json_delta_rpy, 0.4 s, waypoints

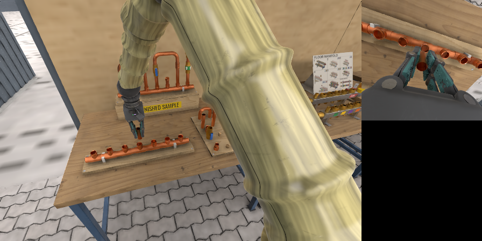R 759 29 136, 0 -1 -100, -3 100 -1, 18. Base. Head -14 37. Camera 135 -21 648, 78 -19 -60, -24 -97 0

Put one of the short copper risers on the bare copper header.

{"arm": {"position": {"x": -5.7, "y": 154.1, "z": 3.3}, "rotation": {"roll": 0.4, "pitch": -0.1, "yaw": 0.0}, "grip": 0.00}, "head": {"pan": 0.1, "tilt": 0.0}}
